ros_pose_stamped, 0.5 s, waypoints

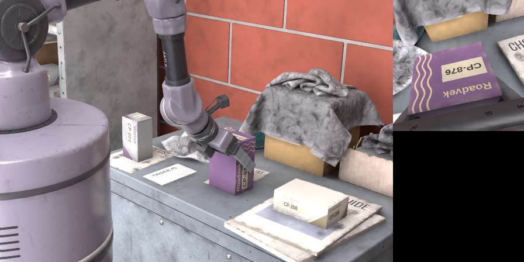R 487 -419 70, 51 -52 -69, -71 -70 0, 89. Camera -970 -306 666, 94 -1 -34, 0 -100 2
pose: {position: {x: 0.4869, y: -0.4193, z: 0.0705}, orientation: {x: 0.848, y: -0.356, z: 0.362, w: 0.152}}
gripper: {position: 0.0891}

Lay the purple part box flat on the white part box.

pose: {position: {x: 0.4824, y: -0.4229, z: 0.1694}, orientation: {x: 0.855, y: -0.347, z: 0.355, w: 0.152}}
gripper: {position: 0.0867}
